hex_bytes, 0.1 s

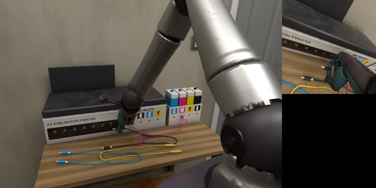R -84 434 704, -21 98 -1, -4 0 100, 0, tips 17 36 106, 19 56 108, 7 45 63, -10 42 56, -22 41 51. Base. Camera 1296, 1 35 94, 100 -2 0

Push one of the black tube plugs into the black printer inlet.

7B78197E67D87F48E4FEA800800800800800800800800800800800800800800800800800800
